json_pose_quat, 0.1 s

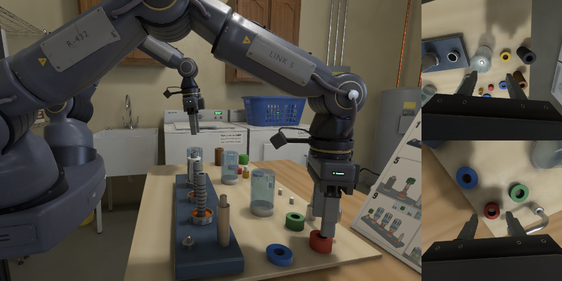R 615 -342 67, 0 0 -100, 49 87 0, 57. L 482 157 176, 10 -4 -99, 35 94 -1, 58. Base. Camera 315 -646 280, 27 95 -17, 96 -27 0
{"right": {"position": [0.615, -0.342, 0.067], "rotation": [0.002, -0.253, -0.967, -0.002], "gripper": 0.057}, "left": {"position": [0.482, 0.157, 0.176], "rotation": [0.051, 0.179, 0.982, -0.013], "gripper": 0.058}, "base": [0.000, 0.000, 0.000]}

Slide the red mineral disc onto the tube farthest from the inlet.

{"right": {"position": [0.616, -0.342, 0.067]}, "left": {"position": [0.495, 0.217, 0.154], "rotation": [0.022, 0.183, 0.983, -0.004]}}
